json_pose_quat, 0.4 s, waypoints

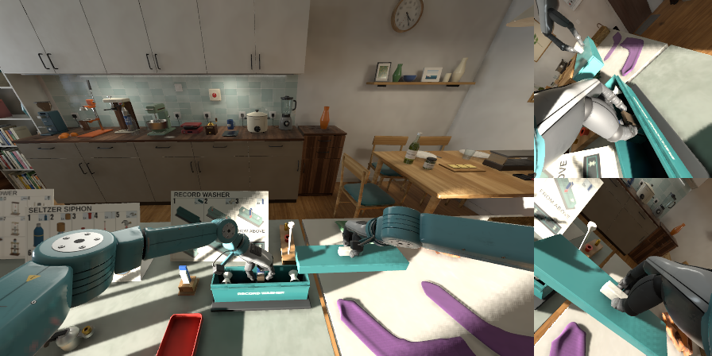R 509 -273 225, 0 0 -100, 100 0 0, 11, tips 15 32 124, 21 58 125, 4 59 125. L 497 6 118, 0 0 -100, 0 100 0, 20, tips 15 -22 124, 16 -71 125, 6 -44 75. Base. Camera 141 -3 685, 88 -3 -48, -3 -100 0
{"right": {"position": [0.509, -0.273, 0.225], "rotation": [0.000, -0.707, -0.707, 0.000], "gripper": 0.011, "thumb": [0.015, 0.032, 0.124], "index": [0.021, 0.058, 0.125], "middle": [0.004, 0.059, 0.125]}, "left": {"position": [0.497, 0.006, 0.118], "rotation": [0.001, 0.000, -1.000, 0.000], "gripper": 0.020, "thumb": [0.015, -0.022, 0.124], "index": [0.016, -0.071, 0.125], "middle": [0.006, -0.044, 0.075]}, "base": [0.000, 0.000, 0.000]}

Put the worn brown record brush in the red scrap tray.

{"right": {"position": [0.509, -0.272, 0.226], "gripper": 0.000, "thumb": [0.016, 0.047, 0.119], "index": [0.020, 0.048, 0.121], "middle": [0.004, 0.054, 0.123]}, "left": {"rotation": [0.001, 0.000, -1.000, 0.001], "gripper": 0.012, "thumb": [0.015, -0.028, 0.124], "index": [0.015, -0.066, 0.125]}}
